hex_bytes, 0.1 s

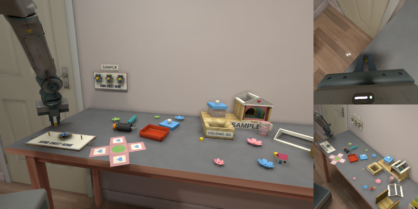R -467 274 669, -28 88 38, 81 0 59, 12. Base. Camera 294, 1 26 96, 100 -2 0

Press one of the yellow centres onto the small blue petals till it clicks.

80C8007E9800800800FFF800800800
